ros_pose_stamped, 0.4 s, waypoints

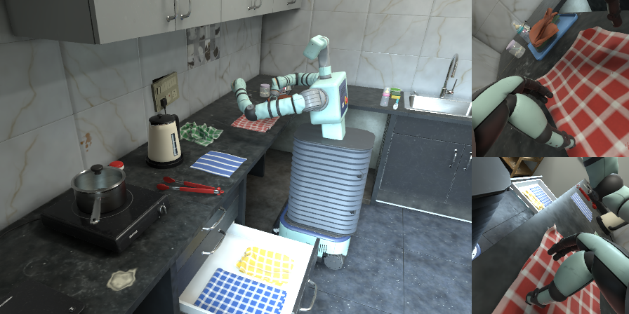R 377 -36 873, 0 0 -100, -2 100 0, 65, tips 12 0 104, 18 78 105, 3 79 105. L 553 -15 887, -1 0 -100, -2 100 0, 66, tips 12 0 105, 18 -78 105, 3 -79 105. Base. Camera -236 1925 1597, 36 -82 -45, -91 -41 2
right_pose: {position: {x: 0.3770, y: -0.0358, z: 0.8734}, orientation: {x: 0.009, y: -1.000, z: 0.002, w: 0.001}}
right_gripper: {position: 0.0652}
right_thumb: {thumb_x: 0.0124, thumb_y: 0.0005, thumb_z: 0.1043}
right_index: {index_x: 0.0183, index_y: 0.0781, index_z: 0.1053}
right_middle: {middle_x: 0.0032, middle_y: 0.0785, middle_z: 0.1054}
left_pose: {position: {x: 0.5529, y: -0.0154, z: 0.8866}, orientation: {x: 0.010, y: -1.000, z: 0.000, w: 0.004}}
left_gripper: {position: 0.0659}
left_thumb: {thumb_x: 0.0124, thumb_y: 0.0002, thumb_z: 0.1047}
left_index: {index_x: 0.0182, index_y: -0.0780, index_z: 0.1054}
left_middle: {middle_x: 0.0035, middle_y: -0.0786, middle_z: 0.1053}
base: {forward: 0.0000, left: 0.0000, turn_left: 0.000}

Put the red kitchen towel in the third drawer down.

right_pose: {position: {x: 0.3771, y: -0.0307, z: 0.8587}, orientation: {x: 0.009, y: -1.000, z: -0.003, w: 0.002}}
right_gripper: {position: 0.0650}
right_thumb: {thumb_x: 0.0125, thumb_y: 0.0004, thumb_z: 0.1044}
right_index: {index_x: 0.0182, index_y: 0.0783, index_z: 0.1053}
right_middle: {middle_x: 0.0032, middle_y: 0.0787, middle_z: 0.1054}
left_pose: {position: {x: 0.5678, y: -0.0247, z: 0.8630}, orientation: {x: 0.010, y: -1.000, z: 0.000, w: 0.000}}
left_gripper: {position: 0.0657}
left_thumb: {thumb_x: 0.0124, thumb_y: -0.0007, thumb_z: 0.1047}
left_index: {index_x: 0.0181, index_y: -0.0783, index_z: 0.1053}
left_middle: {middle_x: 0.0035, middle_y: -0.0781, middle_z: 0.1053}
